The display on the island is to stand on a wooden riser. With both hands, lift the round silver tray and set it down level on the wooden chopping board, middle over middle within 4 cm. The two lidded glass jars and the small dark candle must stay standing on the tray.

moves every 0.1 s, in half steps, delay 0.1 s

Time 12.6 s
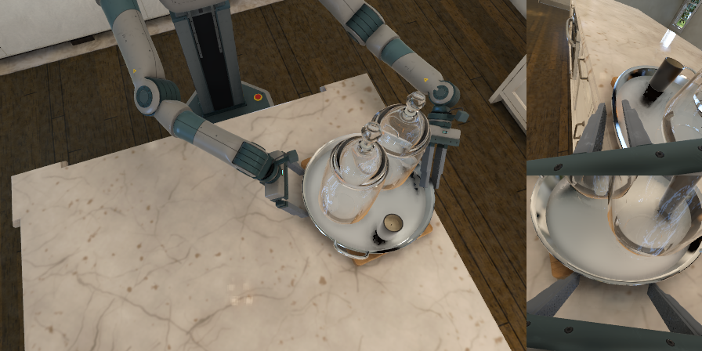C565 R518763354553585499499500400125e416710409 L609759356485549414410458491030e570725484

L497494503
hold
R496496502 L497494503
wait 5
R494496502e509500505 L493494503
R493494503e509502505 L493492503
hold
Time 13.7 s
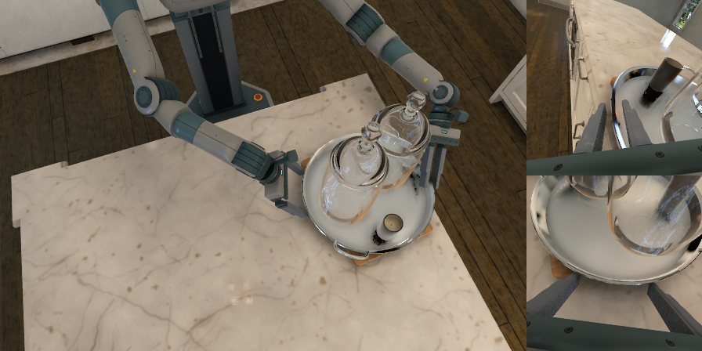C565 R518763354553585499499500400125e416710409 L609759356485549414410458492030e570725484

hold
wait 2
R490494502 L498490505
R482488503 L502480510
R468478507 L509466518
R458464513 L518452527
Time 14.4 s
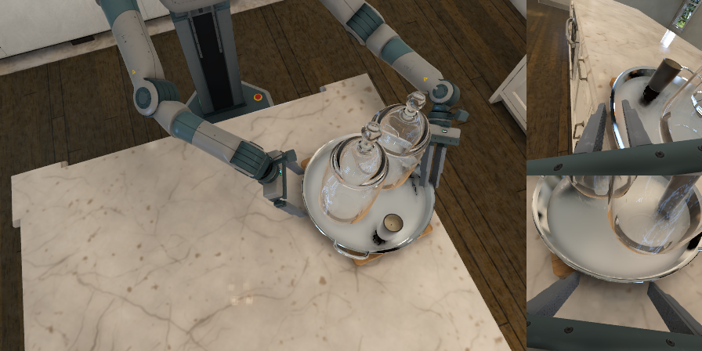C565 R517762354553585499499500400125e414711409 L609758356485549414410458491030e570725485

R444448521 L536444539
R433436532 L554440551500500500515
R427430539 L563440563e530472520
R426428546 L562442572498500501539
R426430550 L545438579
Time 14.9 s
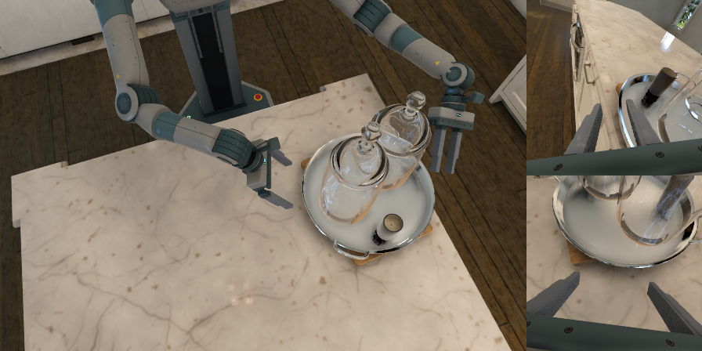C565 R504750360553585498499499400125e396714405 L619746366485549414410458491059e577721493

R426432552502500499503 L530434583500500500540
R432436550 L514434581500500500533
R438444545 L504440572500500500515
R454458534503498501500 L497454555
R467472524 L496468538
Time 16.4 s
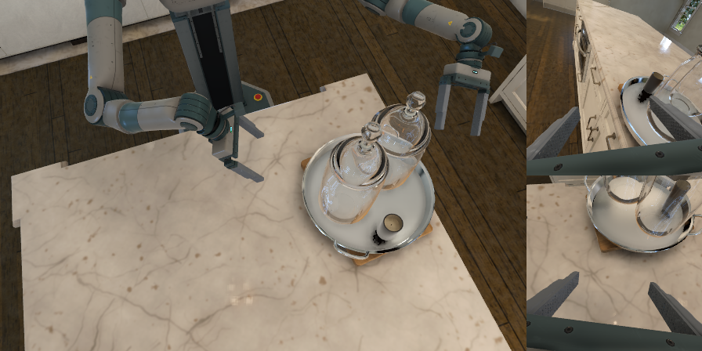C565 R487735371553585500499500400128e380713403 L624731385485549414410457491128e585720510

hold
hold
hold
hold
hold
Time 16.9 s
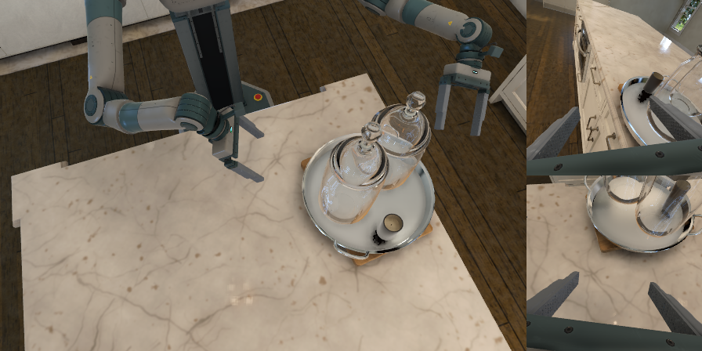C565 R487735371553585500499500400128e381713403 L624731385485549414410457491128e585720510

done
